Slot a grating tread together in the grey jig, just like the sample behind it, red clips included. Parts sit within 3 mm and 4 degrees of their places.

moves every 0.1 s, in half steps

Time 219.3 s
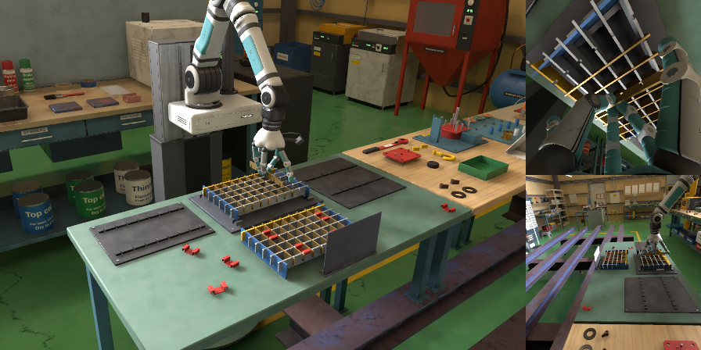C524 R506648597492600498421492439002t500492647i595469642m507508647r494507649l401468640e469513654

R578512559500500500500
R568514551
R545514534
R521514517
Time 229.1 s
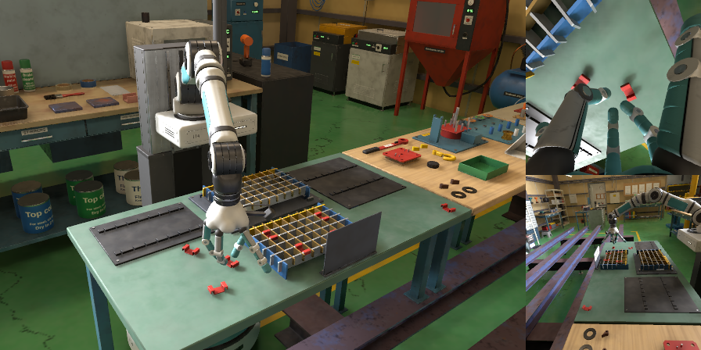C524 R484654479500600501418500442023t500480647i613463629m511516647r488515647l388464630e460553572

R482522453
R491516480
R498508496
R500504502
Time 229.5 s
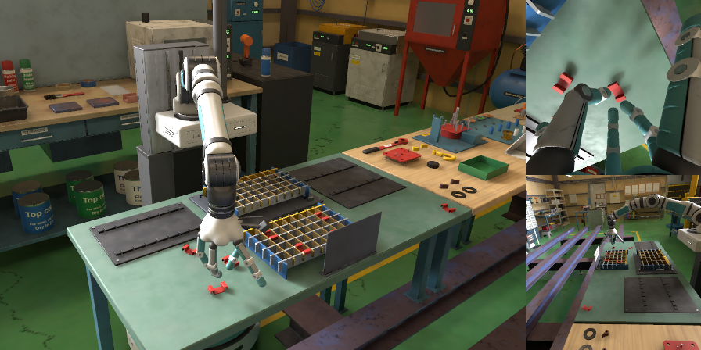C524 R482658474500600500418500443023t500480647i613463629m511516647r488515647l388464630e459563568

hold
R500500502
hold
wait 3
R500498504
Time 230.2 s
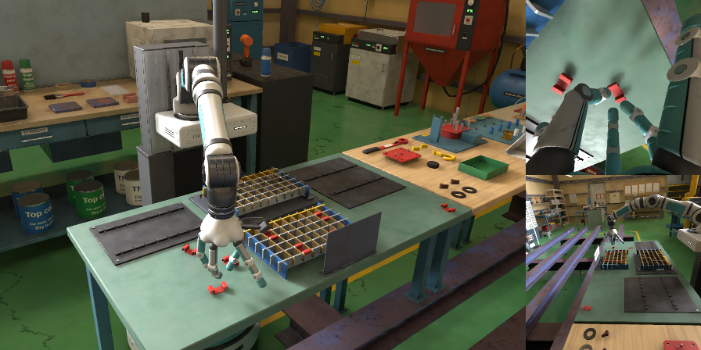C524 R482658474500600500418500443023t500480647i613463629m511516647r488515647l388464630e459563568

R502498504
R502496504
hold
hold
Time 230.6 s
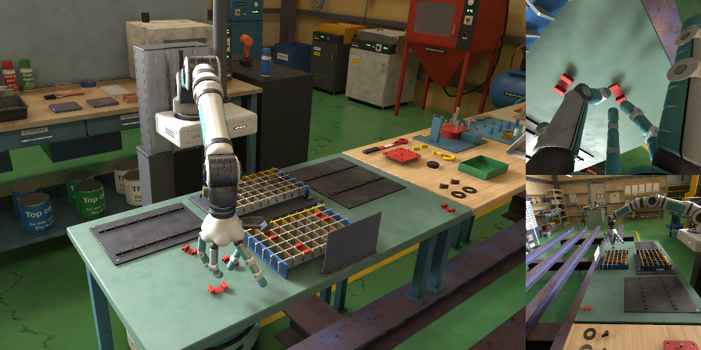C524 R482658474500600500418500443023t500480647i613463629m511516647r488515647l388464630e459563568

hold
R500518504
R500538504500502498500
R500544504
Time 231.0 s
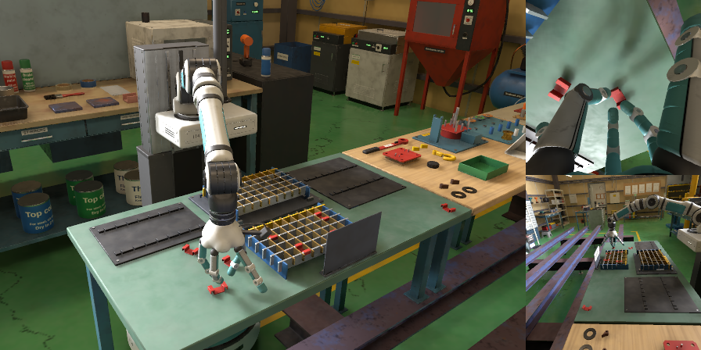C524 R482664474501600500418501443023t500480647i613463629m511516647r488515647l388464630e459565568

R498538502t500503500m499498500r501499500l499500499
R498528502t500506500m497496500r503496500
R498518502m497496500
Rt500506500m497496500r504496500l498499498
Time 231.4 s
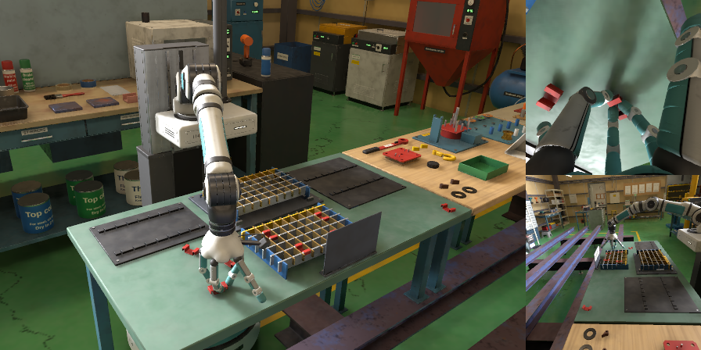C524 R482669474501600500418501443015t500485647i613463629m509513647r490513647l389464631e460568567

R500500502t500506500m497495500r504496500
Rt500501499m497496500r503496500
Rm500499499r503495499
Rr504494500
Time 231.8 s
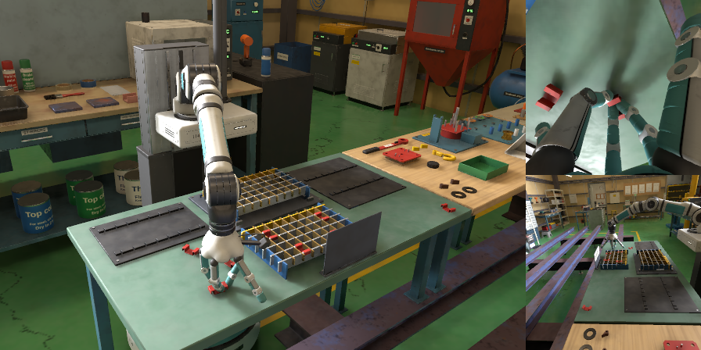C524 R482669474501600500418500443010t500486647i613463629m508510647r493508647l388464630e460568567

Rt500507497i499501501m498497498r502498498
Rt500510496i496501504m496495497r502498497l502501502
R500502504i494502505l505502504
Rt500507497i494502505m496495498l506502505
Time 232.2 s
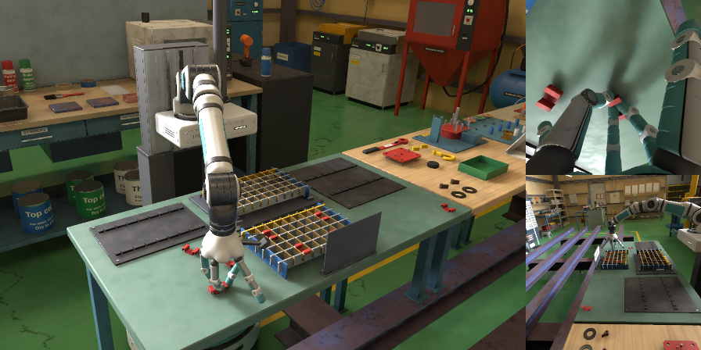C524 R482670475501600500418500443008t500488647i609465633m507510647r494509647l392465634e460568567

Ri494502505r502496498
Ri494502505l501500501
R498498502i494502505m497495497
R498488502
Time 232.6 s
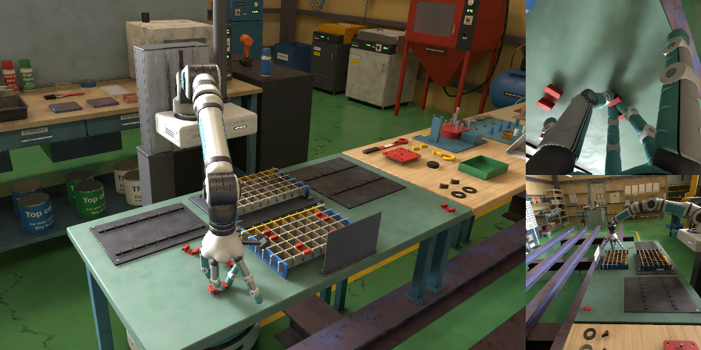C524 R482669474501600500418501443008t500487647i602467638m507510647r493509647l396466637e460568567

R498474502i499500500m498494497
R498458502i502499498
R498454504i502500499
R500462502i498501501m497494497
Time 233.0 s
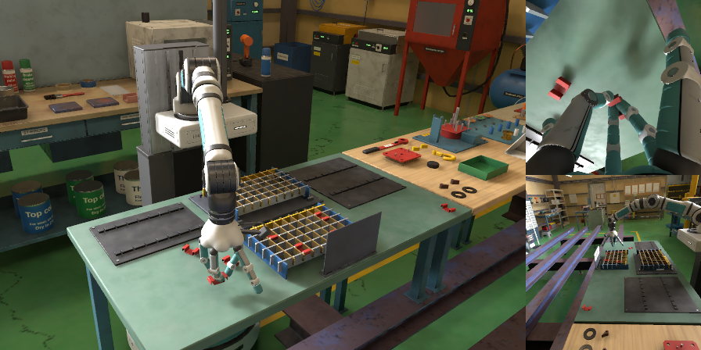C524 R482661475501600500418500443008t500487648i603466637m507510647r494509647l395466637e459564568

R500474502i498501502
R500486502i499500500
Ri499500500
Ri502499498
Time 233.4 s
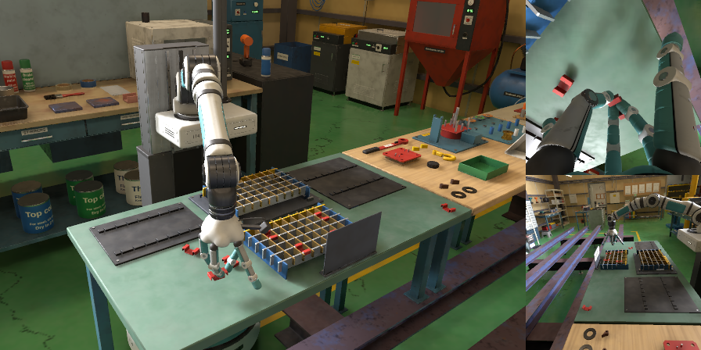C524 R482659475501600500418501443008t500487648i598468641m507510647r494509647l395466637e459562568

hold
R500496504
R503484514500496500500
R507470530500488500500
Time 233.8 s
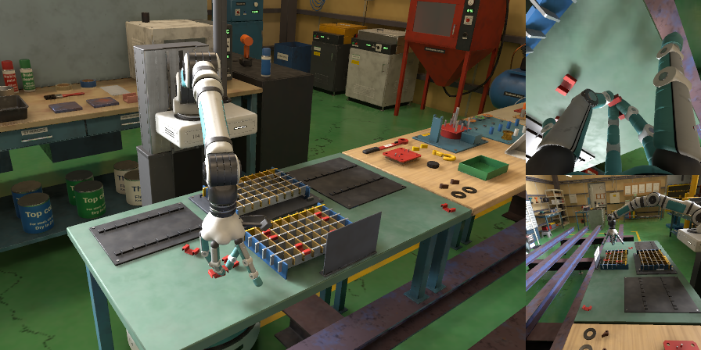C524 R482658476501600500418501442008t500487648i600468640m507510647r494509647l395466637e459561569

R518464557502478498500
R525466581502468498500m497493496r501495498
R527472591502464498500
R530478593504462498500
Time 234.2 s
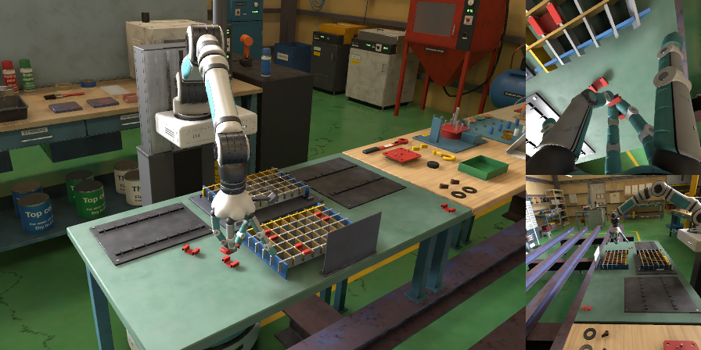C524 R488651494502600501436502424008t500487648i600467640m507510647r493509647l395466637e461543578

R530484593504462498500
R530488593504462498500
R528490593504462498500
R530490593504462498500
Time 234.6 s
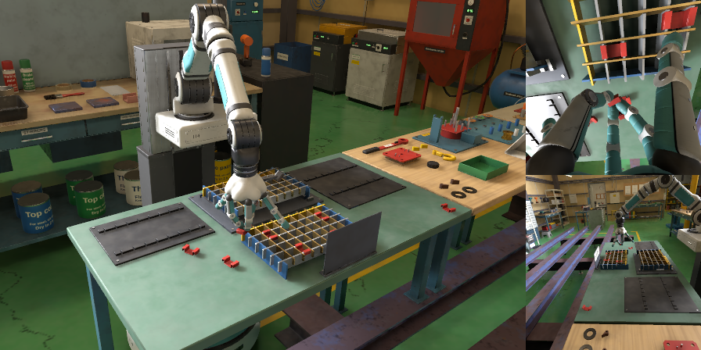C524 R495649514503600504461505408008t500487648i600467640m507509647r493509647l395466637e462531589

R530492593504462500500
R530494591506462500500
R528494591506464500500
R528496591504464498500
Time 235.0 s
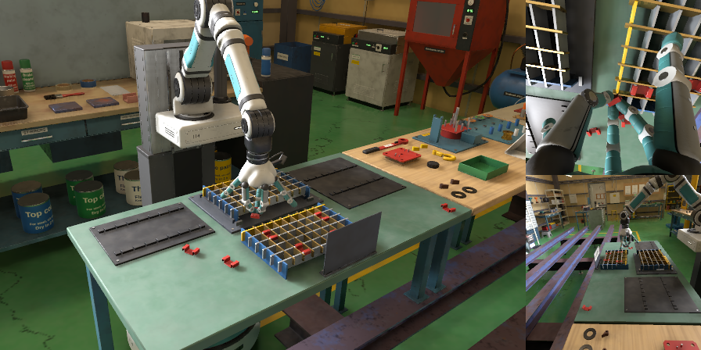C524 R502648534501600507488507401008t500487648i600467640m507509647r493509647l395466637e464523600

R528496593504462498500
R530498593506462500500
R530500591506462500500
R530500591504462500500
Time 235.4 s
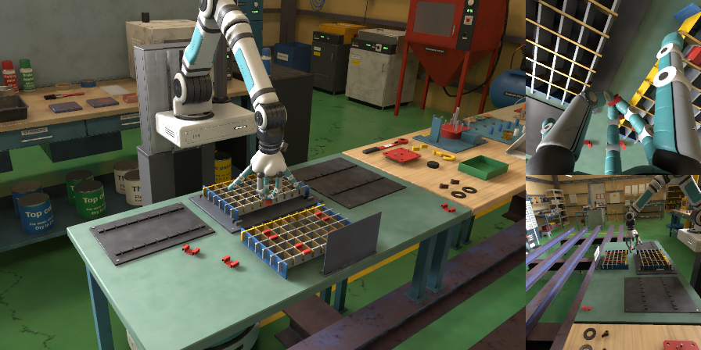C524 R508648552499599510514510402008t500487648i600467640m507509647r493509647l395466637e466518609

R528500591504462500500
R528502591504464502500
R528504591504464502500
R528508591506462502500
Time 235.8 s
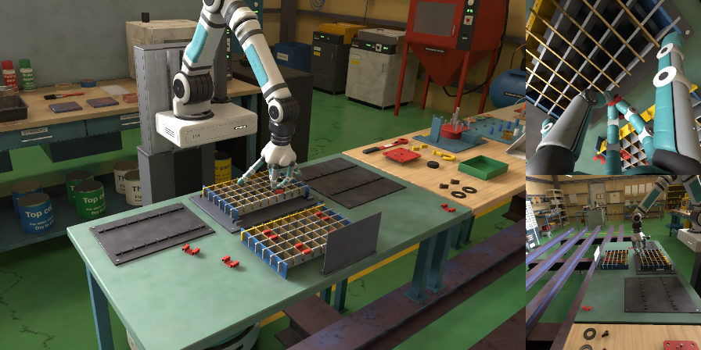C524 R514649572495599511541512410008t500487648i600467640m507509647r493509647l395466637e469514618

R527512589506464500500
R525514581504468500500
R514514554502478500500
R505514528502488500500
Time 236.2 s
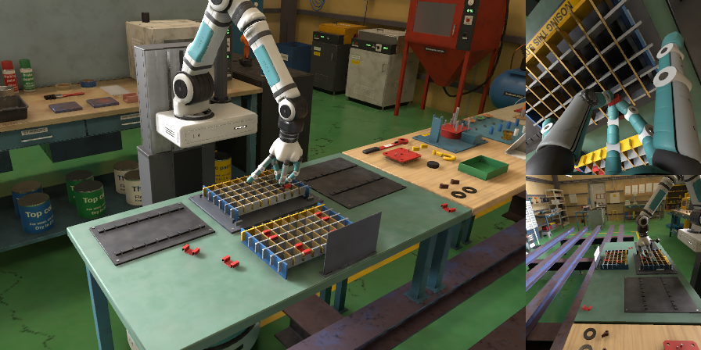C524 R520652589491599512562515423008t500487648i600467640m507509647r493509647l395466637e472514623

R500510510
R498504502
R498502500
hold
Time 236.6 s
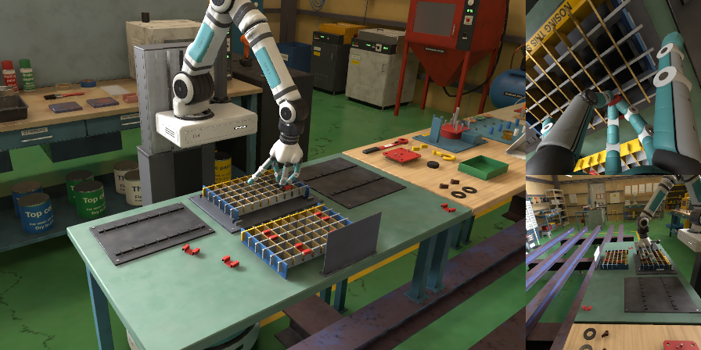C524 R520654590491599513562516423008t500487648i600467640m507509647r493509647l395466637e474514623

hold
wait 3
R496498498
hold
R496498498
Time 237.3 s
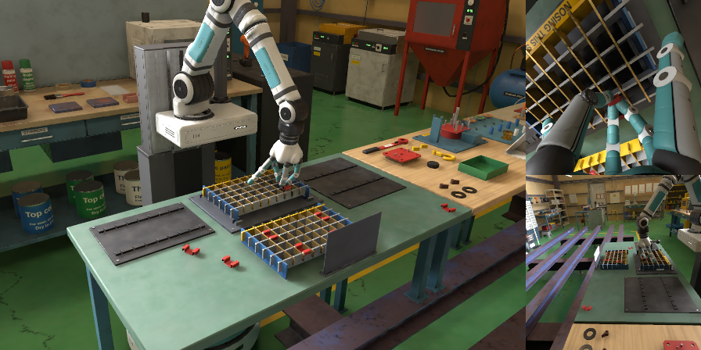C524 R520654590491599513562516423008t500487648i600467640m507509647r493509647l395466637e474514623

hold
hold
hold
R496500500502498500500
R496500498504498498500
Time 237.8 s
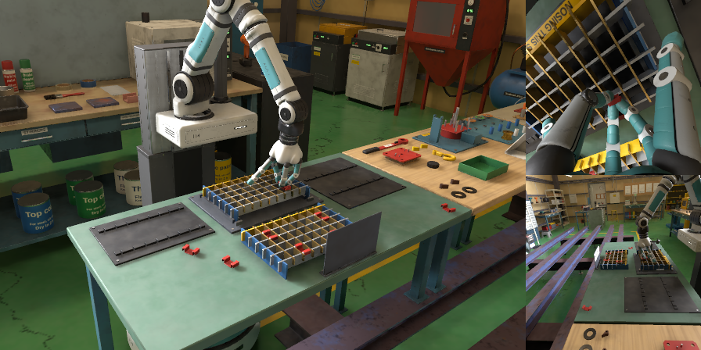C524 R520654589491599514563516424008t500487648i600467640m507509647r493509647l395466637e474514623

hold
hold
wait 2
R498502500502498500500
R498506498504498500500
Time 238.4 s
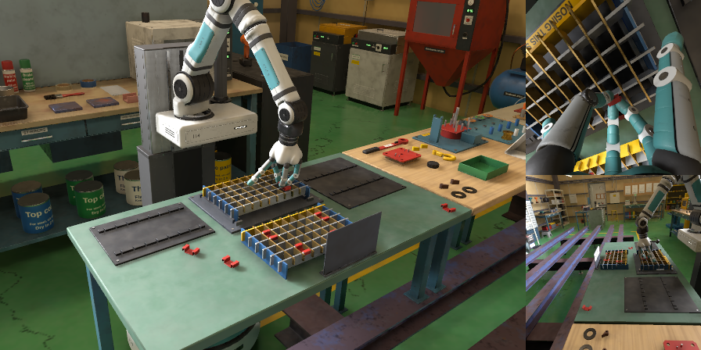C524 R520654589491599515564517425008t500487648i600467640m507509647r493509647l395466637e474515622

R496508498
R496506500
R498504500
R500502498
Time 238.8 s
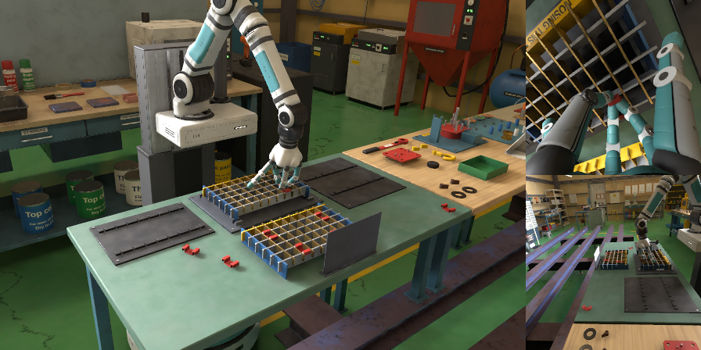C524 R520656589491598516564518425008t500487648i600467640m507509647r493509647l395466637e475516620

R498504500498500498500
R496504502496500496500
R494502504496500496500
R494502504494500496500
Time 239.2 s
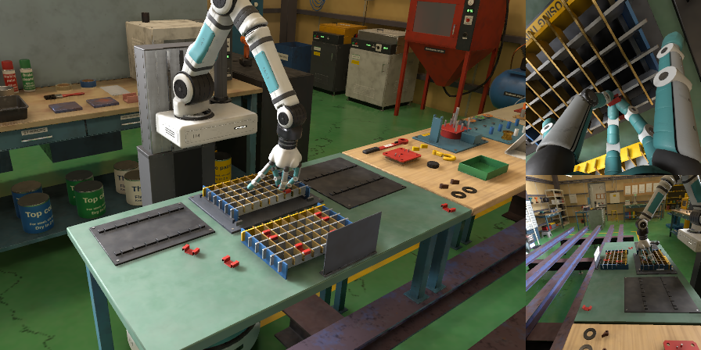C524 R520657589493599514564515425008t500487648i600467640m507509647r494509647l395466637e475515621

R494504504490500492500
R494506504488500490500t500506497m496495496r500497498
R494506502488500490500
R496506500490500492500
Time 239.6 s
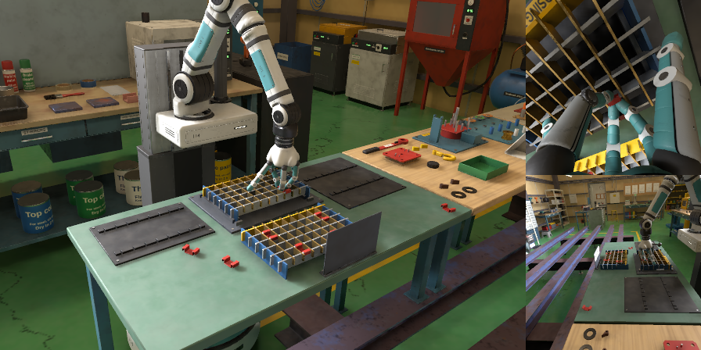C524 R520658590498600507565506424008t500487648i600467640m508509647r494509647l395466637e473514624

R496502500
hold
hold
R498498500
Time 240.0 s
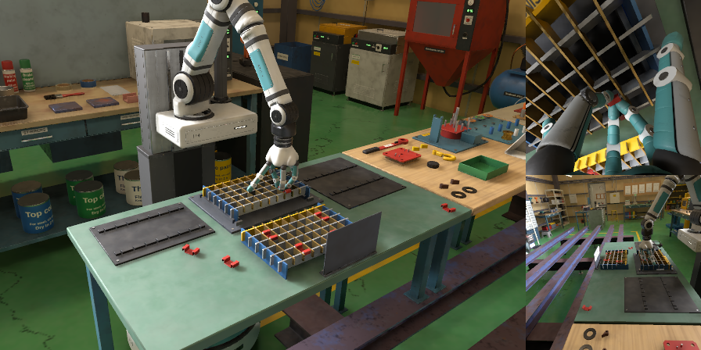C524 R520659590501600503565502424007t500487648i600467640m507509646r494509646l395466637e472513624

hold
hold
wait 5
Rt500505498i503499498m498496498r499498500
Rt500501500i501500499m499499500r500499500
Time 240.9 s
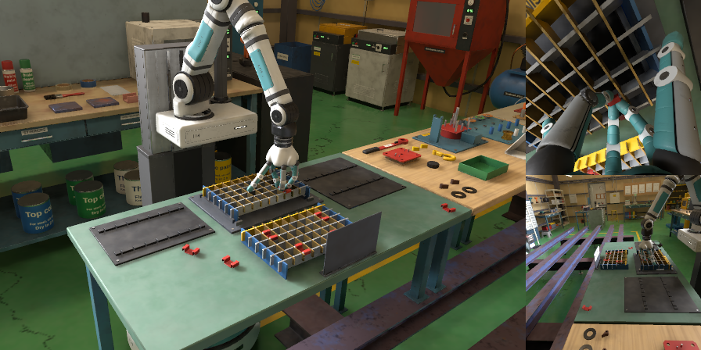C524 R520658590501600503565502424008t500487648i600467640m508509647r494509646l395466637e472513624

R496500500t500499500i501500500m500501500r500501500
Ri499500500m500501500r499501500
Rt500500499i498500501m500501499
Rt500499499i499500501m500501499r498502500
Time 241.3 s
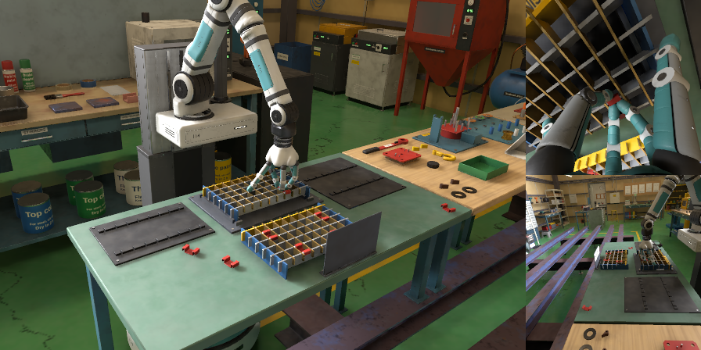C524 R520659590501600503565502424010t500485648i597468642m509510647r495509646l395466637e472513624

Rt500497499m502503499r496504500
Rt500496500m501502500
Rt500498500r495505501
Rr495504502
R496496498m501501501r494504503
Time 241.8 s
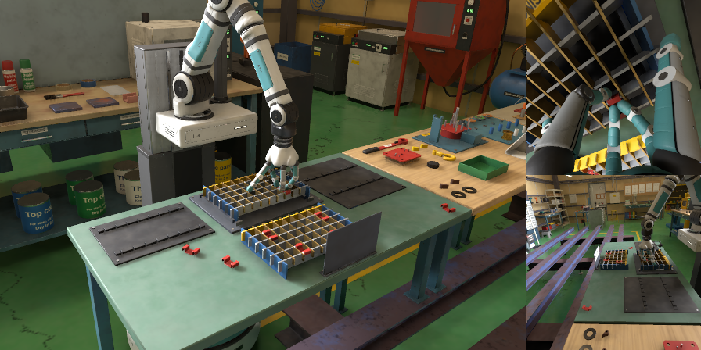C524 R520659590501600503565502424015t500482648i598468641m509512646r494511644l395466637e472513624

R496484498r494504503
R494474492m501501501
R485470473500496500500r495502502
R476470449500492500500t500498500i507498495m501502500r499501500l497499497
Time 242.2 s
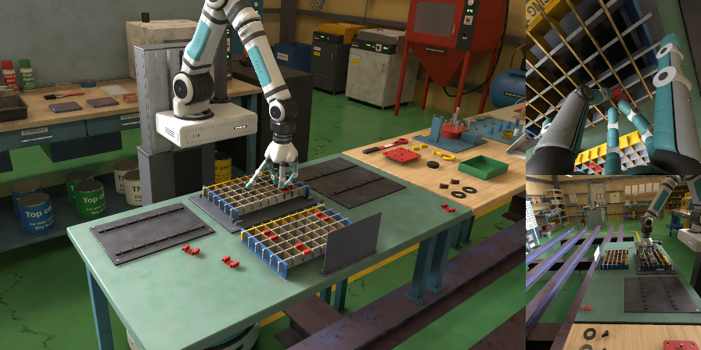C524 R518654587501600503566502425020t500482648i598468641m510513647r488515647l395466637e469512625

R467474427500488500500i506498496m502503500l495498495
R461482411498486500500t500499499i510497492l493498494
R456488406498486500500i506498495l492498493
R456490406498486500500i506498495m500501500l493498494
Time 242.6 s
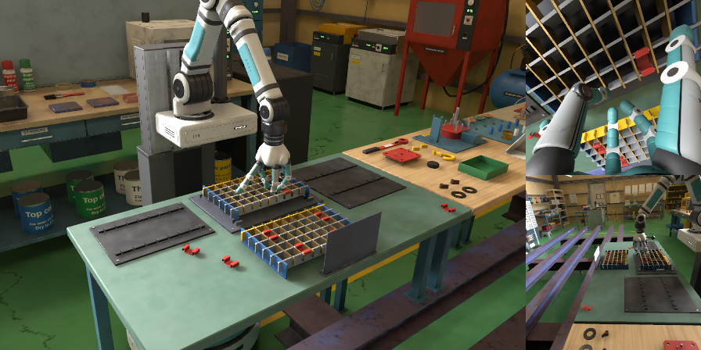C524 R511650568501600503573502431023t500480647i607465634m512515647r488515647l391465633e465512619

R456494406498486502500i506499495
R456496408498486502500l497499497
R456496406498486500500i503499497
R456498406498486500500
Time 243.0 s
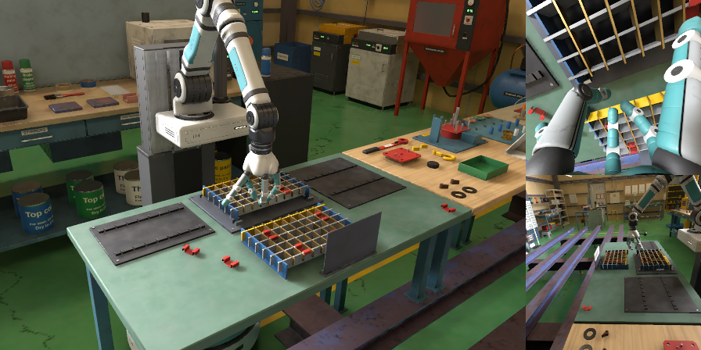C524 R503649550500600503579502439023t500481647i612464630m511516647r488515647l388464630e463516609

R456500406496486500500
R458502408496486500500l498499498
R458504408498486500500i502499498
R456506408498486500500
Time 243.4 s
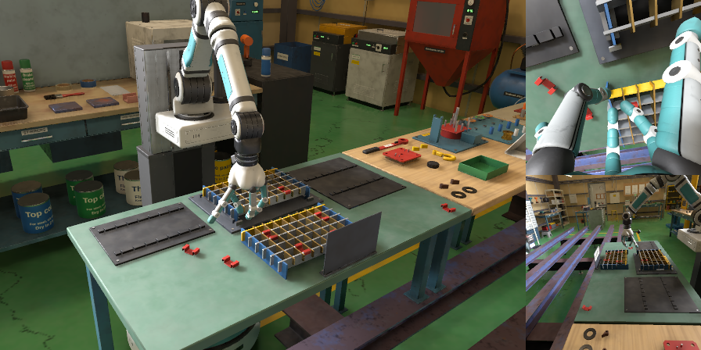C524 R492650527500600502586501449023t500481647i611464631m511516647r488515647l388464630e461523598

R456510406498486500500l499500499
R459514410498486500500i501500499
R463520417496488500500
R469524429496490500500
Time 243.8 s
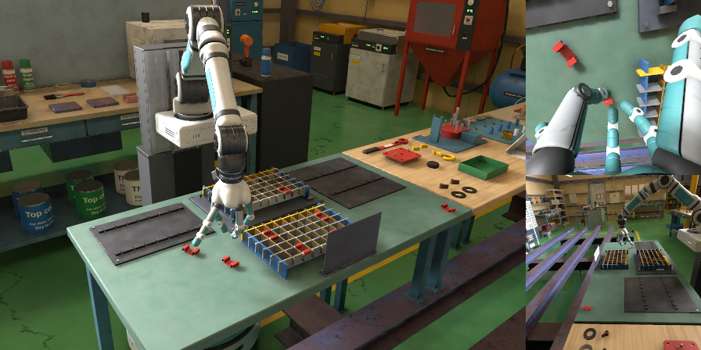C524 R484654506500600501591500458023t500481647i612463630m511516647r488515647l388464630e459533586

R480524457498494500500
R491518484l498499498
R498508498
R500504502
